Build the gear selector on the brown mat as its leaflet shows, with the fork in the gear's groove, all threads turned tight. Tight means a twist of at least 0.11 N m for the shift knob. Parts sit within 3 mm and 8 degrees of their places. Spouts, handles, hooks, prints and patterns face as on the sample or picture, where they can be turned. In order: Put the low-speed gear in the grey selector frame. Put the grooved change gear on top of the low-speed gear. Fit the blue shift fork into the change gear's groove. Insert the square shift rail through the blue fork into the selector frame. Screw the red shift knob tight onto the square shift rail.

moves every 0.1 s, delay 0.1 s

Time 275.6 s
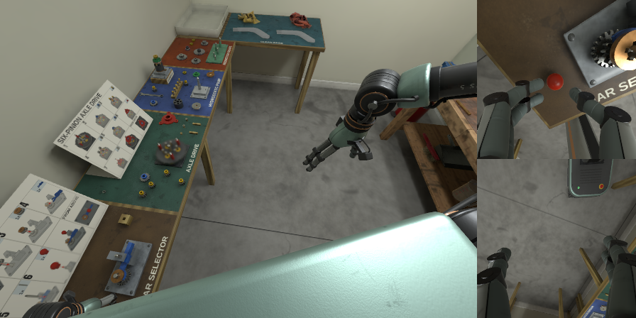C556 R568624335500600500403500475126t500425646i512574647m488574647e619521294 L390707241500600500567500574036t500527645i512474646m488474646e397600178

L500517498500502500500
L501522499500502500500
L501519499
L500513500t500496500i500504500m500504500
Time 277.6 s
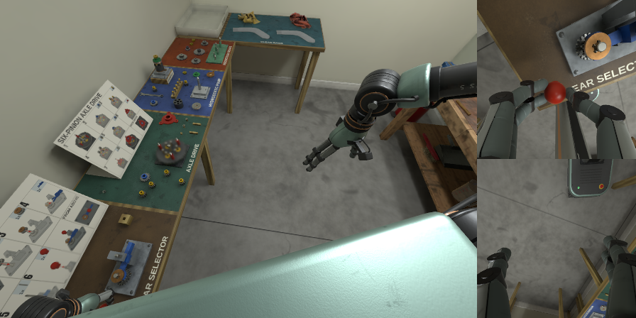C556 R568624335500600500403500475126t500425646i512574647m488574647e620521294 L400690245500600500555500584022t500520645i512481646m488480646e390591177

L539486525500486500500
L525491532500487499500
L507492540500487499500
L486492545500486500500
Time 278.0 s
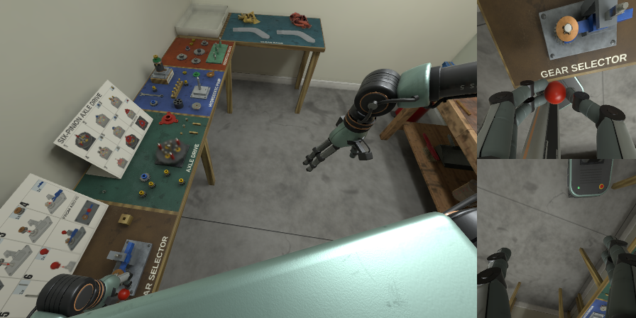C556 R568624335500600500403500475126t500425646i512574647m488574647e618521294 L412684258500600500537500593022t500520645i512481646m488480646e409612182

L471493544500486500500
L465494538500488500500
L465494532500491500500
L473495521501495500500
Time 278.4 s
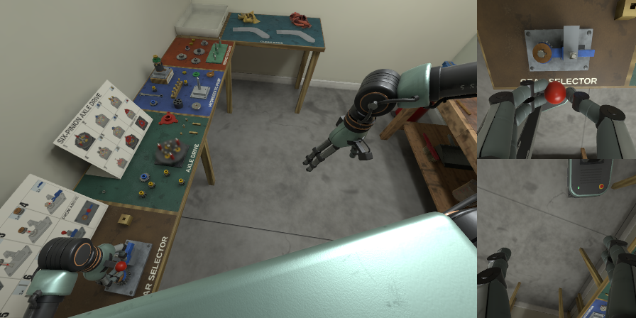C557 R568624335500600500403500475126t500425646i512574647m488574647e620521293 L401681275500600500519500598022t500520645i512481646m488480646e403617197

L483496512
L493498505
hold
hold
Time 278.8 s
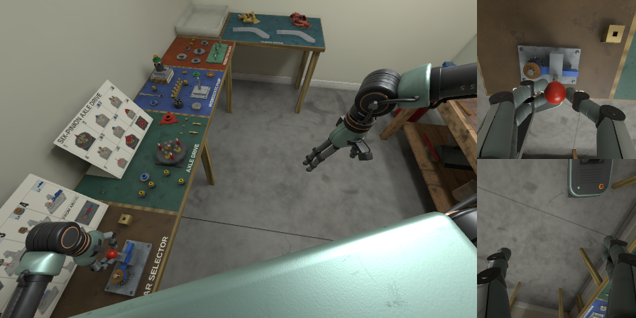C556 R568624335500600500403500475126t500425646i512574647m488574647e619521293 L395680281500600500516500599022t500520645i512481646m488480646e399617201

hold
L499504499
L498508498499500500500
L499509498
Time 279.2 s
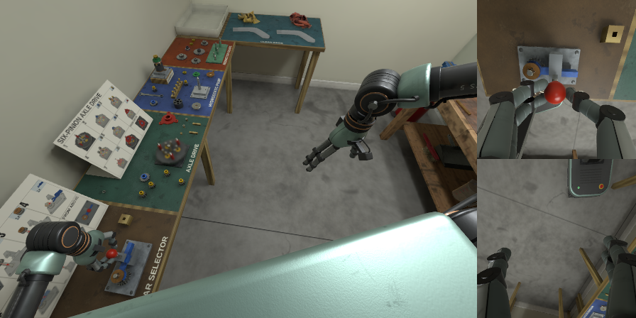C556 R568624335500600500403500475126t500425646i512574647m488574647e619521293 L394681281500600500516500599022t500520645i512481646m488480646e400618201

L500507499500502500500
L500503500501514500500
L500500499500529500500
L500500498500544500500
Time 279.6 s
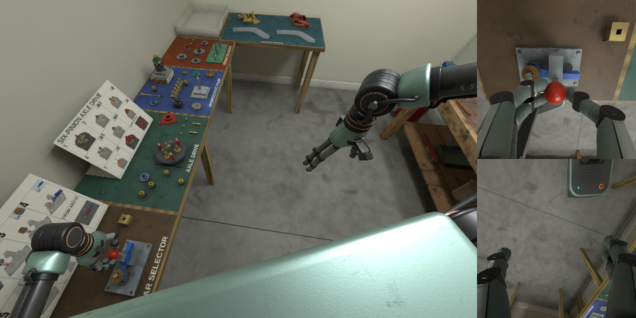C556 R568624335500600500403500475126t500425646i512574647m488574647e619521293 L394684281500600500530500596022t500520645i512481646m488480646e401619202

L500501499500553500500
L501500498500557500500
L500500498500558500500
L500501498500558500500
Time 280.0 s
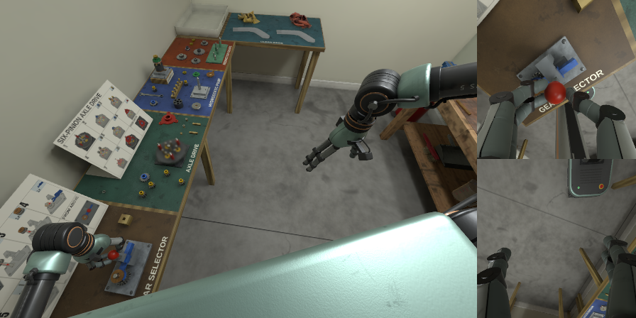C556 R568624335500600500403500475126t500425646i512574647m488574647e619521293 L394684280500600499587501549022t500520645i512481646m488480646e402619202

L500500498500559500500
L500500498500559499500
L500501498500557499500
L499500498500559500500
